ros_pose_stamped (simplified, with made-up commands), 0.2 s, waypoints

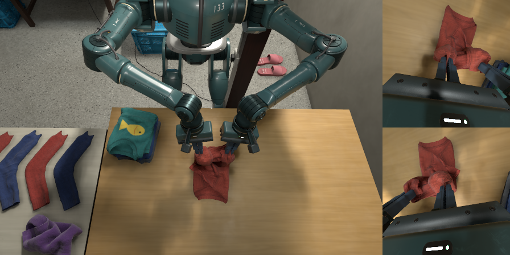R 550 -3 126, 25 18 -95, 4 -98 -17, 3. L 550 104 124, 25 -17 -95, -5 -99 16, 5. Base. Camera 817 -41 859, -43 2 -90, 0 100 2
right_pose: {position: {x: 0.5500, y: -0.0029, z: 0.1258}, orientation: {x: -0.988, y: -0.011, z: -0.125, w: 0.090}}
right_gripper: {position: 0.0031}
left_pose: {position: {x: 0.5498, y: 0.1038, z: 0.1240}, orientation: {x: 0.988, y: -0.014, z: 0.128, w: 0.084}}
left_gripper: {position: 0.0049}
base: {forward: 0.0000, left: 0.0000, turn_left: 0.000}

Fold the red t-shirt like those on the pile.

right_pose: {position: {x: 0.5737, y: -0.0047, z: 0.1027}, orientation: {x: -0.989, y: -0.009, z: -0.125, w: 0.079}}
right_gripper: {position: 0.0000}
left_pose: {position: {x: 0.5677, y: 0.1023, z: 0.1001}, orientation: {x: 0.988, y: -0.012, z: 0.130, w: 0.078}}
left_gripper: {position: 0.0000}
base: {forward: 0.0001, left: 0.0007, turn_left: 0.000}
